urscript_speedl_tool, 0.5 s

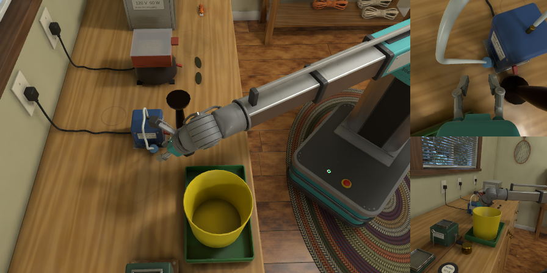R -120 779 480, -60 78 20, 28 -3 96, 35. Camera 839, 0 83 56, 100 0 0

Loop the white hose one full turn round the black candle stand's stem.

speedl(in_tool([0.043, 0.001, 0.038, 0.01, -0.02, -0.50]), a=5)
rq_move(126)
